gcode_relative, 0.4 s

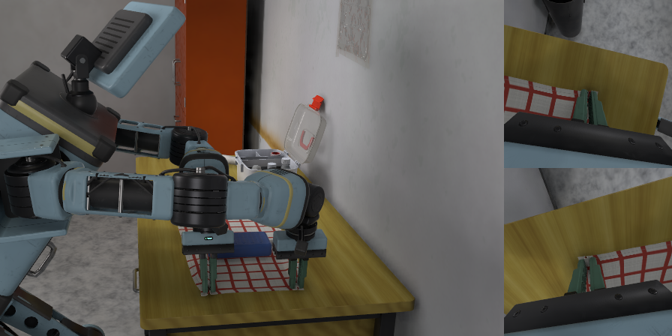R 621 -204 14, 0 8 -100, -100 0 0, 8. L 422 -207 16, 0 -34 -94, -100 0 0, 5. Base. Camera 286 -1403 653, 18 94 -29, 98 -17 3

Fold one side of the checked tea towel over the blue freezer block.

T1 G91 G1 X-2.6 Y0.6 Z-1.0 A0.0 B0.0 C0.0 S8.0
T2 G91 G1 X1.5 Y-0.8 Z0.0 A0.0 B0.0 C0.0 S5.8
